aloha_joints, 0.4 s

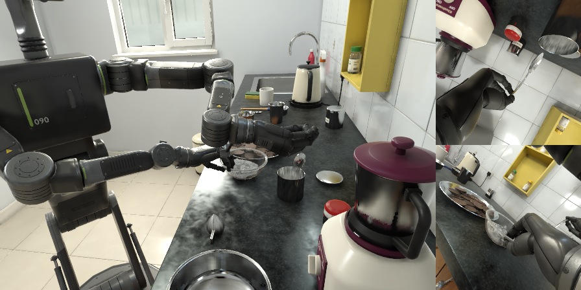R joints 60 -19 -94 66 -150 15 -147, 323 404 959, 10 57 -82, 14 80 58, 0, tips 13 42 123, 17 55 125, 5 57 125, -13 64 121, -28 53 109. L joints 86 52 -99 93 7 -93 -16, 560 491 1135, 6 99 15, -88 -2 47, 0, tips 16 -42 124, 22 -54 120, 2 -51 119, -13 -73 122, -27 -75 109. Torso joints 368. Camera 980 -40 1410, -76 50 -42, 57 82 -6
[1.507, 0.914, -1.722, 1.622, 0.123, -1.628, -0.276, 0.00, 0.016, -0.042, 0.124, 0.022, -0.054, 0.120, 0.002, -0.051, 0.119, -0.013, -0.073, 0.122, -0.027, -0.075, 0.109, 1.048, -0.338, -1.633, 1.156, -2.621, 0.260, -2.568, 0.00, 0.013, 0.042, 0.123, 0.017, 0.055, 0.125, 0.005, 0.057, 0.125, -0.013, 0.064, 0.121, -0.028, 0.053, 0.109, 0.368]

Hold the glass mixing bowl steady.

[1.674, 0.886, -1.958, 1.622, 0.232, -1.607, -0.165, 0.00, 0.016, -0.065, 0.114, 0.021, -0.043, 0.115, 0.005, -0.042, 0.113, -0.012, -0.073, 0.122, -0.027, -0.075, 0.109, 1.047, -0.338, -1.629, 1.157, -2.624, 0.262, -2.568, 0.00, 0.020, 0.069, 0.110, 0.020, 0.036, 0.117, 0.004, 0.049, 0.122, -0.012, 0.061, 0.121, -0.028, 0.053, 0.109, 0.367]
